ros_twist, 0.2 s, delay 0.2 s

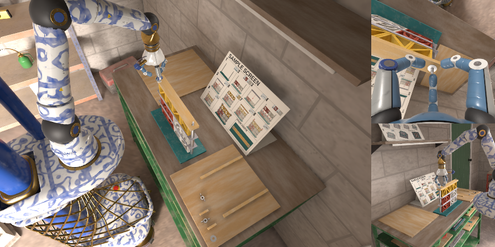R 462 165 268, 0 -1 -100, 11 99 -1, 34, tips 0 -25 133, 21 13 132, -21 12 132. Base. Camera 202 -577 992, 28 51 -81, 88 -48 0

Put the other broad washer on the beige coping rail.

twist: {linear: {x: -0.050, y: -0.028, z: 0.013}, angular: {x: 0.00, y: 0.00, z: -0.04}}
gripper: {position: 0.034}
thumb: {thumb_x: 0.000, thumb_y: 0.000, thumb_z: 0.000}
index: {index_x: 0.000, index_y: 0.000, index_z: 0.000}
middle: {middle_x: 0.000, middle_y: 0.000, middle_z: 0.000}
cmd_vel: {linear: {x: 0.000, y: 0.000}, angular: {z: 0.00}}
